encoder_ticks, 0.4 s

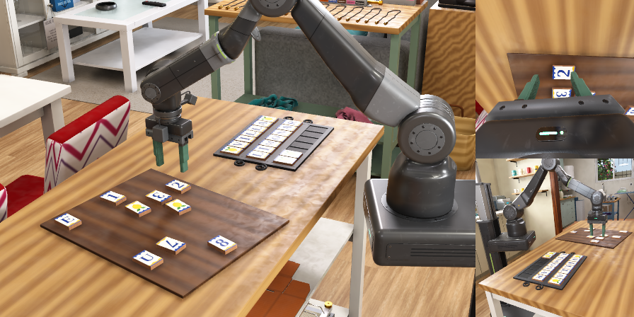R joints 10 55 67 0 58 -72, 643 -165 68, -1 0 -100, -89 47 1, 64. Torso joints 456. Camera 353 1395 834, 7 -90 -43, -100 -7 -2
2157,2672,2810,2046,2713,1232,64,456

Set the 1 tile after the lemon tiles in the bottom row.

2097,2760,2624,2047,2807,1305,64,456
